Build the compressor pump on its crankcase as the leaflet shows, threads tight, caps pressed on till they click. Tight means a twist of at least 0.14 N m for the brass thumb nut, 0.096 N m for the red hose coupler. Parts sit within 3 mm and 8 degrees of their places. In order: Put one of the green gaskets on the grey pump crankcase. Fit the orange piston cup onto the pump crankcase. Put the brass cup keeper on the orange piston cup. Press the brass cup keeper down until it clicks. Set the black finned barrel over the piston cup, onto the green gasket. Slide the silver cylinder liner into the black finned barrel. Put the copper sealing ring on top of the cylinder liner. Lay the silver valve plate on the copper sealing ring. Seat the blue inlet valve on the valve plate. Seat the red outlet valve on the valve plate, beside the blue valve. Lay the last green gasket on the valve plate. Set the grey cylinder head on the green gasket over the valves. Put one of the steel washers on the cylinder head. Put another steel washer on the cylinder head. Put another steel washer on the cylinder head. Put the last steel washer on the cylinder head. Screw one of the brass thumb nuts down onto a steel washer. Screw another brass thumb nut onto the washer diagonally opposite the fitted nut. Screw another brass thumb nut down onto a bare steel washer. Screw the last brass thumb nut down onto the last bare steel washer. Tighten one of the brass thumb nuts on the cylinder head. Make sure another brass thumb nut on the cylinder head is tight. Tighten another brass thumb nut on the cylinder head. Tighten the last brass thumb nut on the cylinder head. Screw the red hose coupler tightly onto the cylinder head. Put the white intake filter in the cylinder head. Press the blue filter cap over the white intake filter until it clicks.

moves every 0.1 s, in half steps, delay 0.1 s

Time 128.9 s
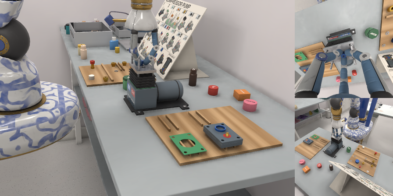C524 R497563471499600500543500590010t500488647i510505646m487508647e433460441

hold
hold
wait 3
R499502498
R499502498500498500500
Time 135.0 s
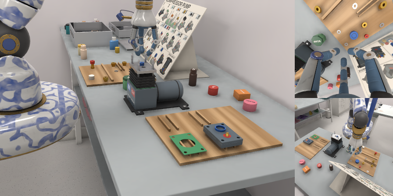C524 R496571525499600499575501566025t500479647i517510646m482510647e454472463

R502542587504518498500
R502536572502516499500
R502526552501512497500
R501514530
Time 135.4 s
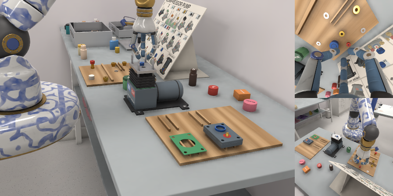C524 R497580543499600499583501556025t500479647i517510646m482510647e459483477

R499504512502502499500
hold
hold
R502514499
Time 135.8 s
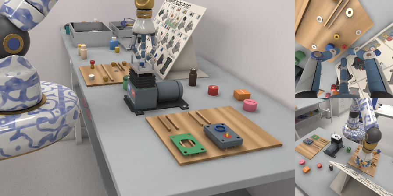C524 R496581546500600500584500555025t500479647i517510646m482510647e460486480

R503528501
R503536501
R500538500
R499534498
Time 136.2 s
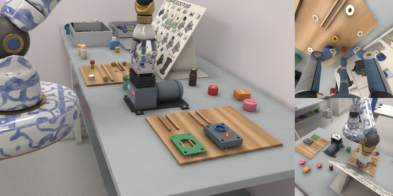C524 R497587546500600500584500555025t500479647i517510646m482510647e461488482

R499526498
R500514500
hold
hold
